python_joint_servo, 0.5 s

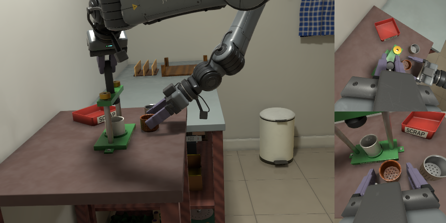R joints -23 16 -38 74 32 4 24, 301 -191 887, 83 4 -56, 5 -100 0, 82. L joints 1 -9 -27 84 -34 -54 -11, 406 -145 1059, 22 -60 -77, -94 -35 0, 21. Torso joints 742. Base. Camera 197 819 1231, 5 -95 -31, -100 -3 -7
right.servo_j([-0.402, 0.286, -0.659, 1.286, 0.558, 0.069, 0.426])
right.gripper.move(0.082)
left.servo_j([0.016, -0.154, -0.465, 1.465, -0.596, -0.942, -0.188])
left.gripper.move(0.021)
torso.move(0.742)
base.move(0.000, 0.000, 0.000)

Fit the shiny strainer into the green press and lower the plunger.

right.servo_j([-0.521, 0.363, -0.628, 1.488, 0.601, -0.003, 0.415])
left.servo_j([0.016, -0.155, -0.465, 1.465, -0.594, -0.942, -0.188])
left.gripper.move(0.014)
